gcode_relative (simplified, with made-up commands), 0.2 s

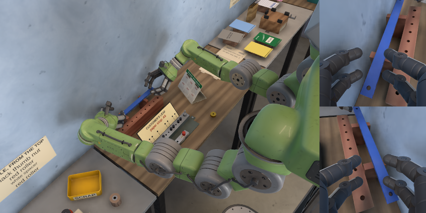R 707 -97 133, 32 76 -57, 95 -29 14, 30, tips 18 -23 146, 18 23 147, -18 23 147, -18 -23 146. L 731 118 128, 37 -74 -57, -93 -33 -17, 30, tips 18 23 147, 18 -23 147, -18 -23 147, -18 23 147. Base. Camera 20 602 1078, 46 -50 -74, -77 -64 -5

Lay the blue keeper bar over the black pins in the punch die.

T1 G91 G1 X17.4 Y-4.3 Z-3.4 A0.8 B-0.5 C-1.0 S30.3
